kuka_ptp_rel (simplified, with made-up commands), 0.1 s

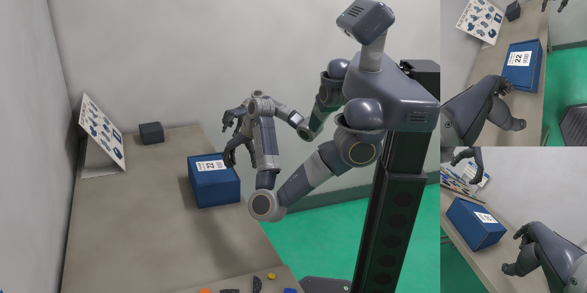R joints 68 43 -35 64 96 -92 -80, 502 -379 126, 35 47 -81, 49 64 59, 42, tips 15 8 125, 15 86 126, 7 44 74, -10 40 66, -21 39 59. L joints 5 51 -49 110 33 -115 37, 401 -5 181, -17 8 -98, -89 42 19, 73, tips 15 -3 125, 21 -90 125, 4 -91 125, -12 -91 122, -27 -91 109. Torso joints 588. Base. Camera 294 1091 816, 15 -88 -46, -99 -16 -2

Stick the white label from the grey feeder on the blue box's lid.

END
